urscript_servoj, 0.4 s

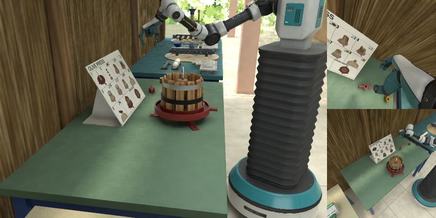R joints 41 44 79 6 -98 48, 486 -619 300, 0 -1 -100, 37 -93 1, 56, tips 15 11 124, 23 82 126, 6 82 125, -10 40 66, -22 39 59. Torso joints 368. Base. Camera 1734 495 560, -72 -59 -36, -63 78 0
servoj([0.7132, 0.7654, 1.3729, 0.1126, -1.7090, 0.8307])
rq_move(107)
set_thumb([0.015, 0.011, 0.124])
set_index([0.023, 0.082, 0.126])
set_middle([0.006, 0.082, 0.125])
set_ring([-0.010, 0.040, 0.066])
set_little([-0.022, 0.039, 0.059])
set_torso([0.368])
set_base([0.000, 0.000, 0.0000])

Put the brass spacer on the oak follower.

servoj([0.3838, 0.9382, 1.4789, 0.2469, -1.7521, 1.3039])
set_index([0.023, 0.081, 0.125])
set_little([-0.021, 0.039, 0.059])
set_base([0.000, 0.000, 0.0001])
